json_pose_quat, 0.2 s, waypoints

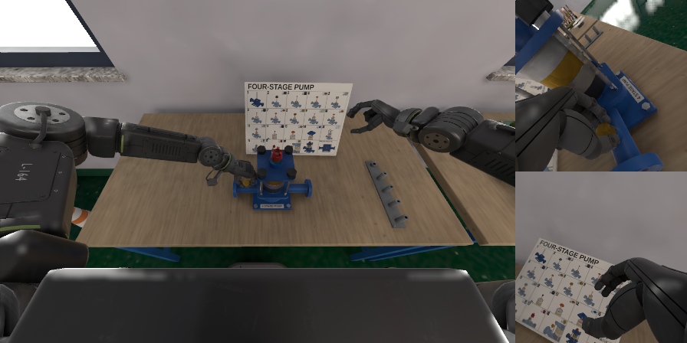R 516 -283 1092, 30 50 -81, 94 0 34, 38, tips 13 14 104, 20 65 105, 5 64 105, -8 34 55, -17 33 50. L 427 41 885, 0 -1 -100, -6 100 -1, 17, tips 19 -26 104, 20 -54 105, 5 -56 105, -8 -36 47, -18 -35 43. Base. Head 0 57. Camera 122 -2 1440, 54 0 -84, 0 -100 0
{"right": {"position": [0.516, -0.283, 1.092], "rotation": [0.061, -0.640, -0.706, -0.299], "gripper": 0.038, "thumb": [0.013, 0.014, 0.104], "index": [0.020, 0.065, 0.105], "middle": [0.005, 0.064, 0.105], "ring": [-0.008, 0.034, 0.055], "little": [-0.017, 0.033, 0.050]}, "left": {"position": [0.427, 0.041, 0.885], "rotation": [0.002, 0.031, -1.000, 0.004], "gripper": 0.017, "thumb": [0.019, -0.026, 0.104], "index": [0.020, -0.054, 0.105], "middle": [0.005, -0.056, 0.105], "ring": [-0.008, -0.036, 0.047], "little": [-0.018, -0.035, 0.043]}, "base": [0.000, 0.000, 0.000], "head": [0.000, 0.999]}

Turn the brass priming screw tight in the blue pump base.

{"right": {"position": [0.517, -0.283, 1.092], "thumb": [0.013, 0.013, 0.104], "ring": [-0.008, 0.035, 0.055]}, "left": {"position": [0.428, 0.042, 0.885], "rotation": [0.003, 0.030, -1.000, 0.003], "gripper": 0.019, "thumb": [0.020, -0.024, 0.104], "index": [0.020, -0.056, 0.105], "ring": [-0.008, -0.034, 0.048], "little": [-0.018, -0.034, 0.044]}}
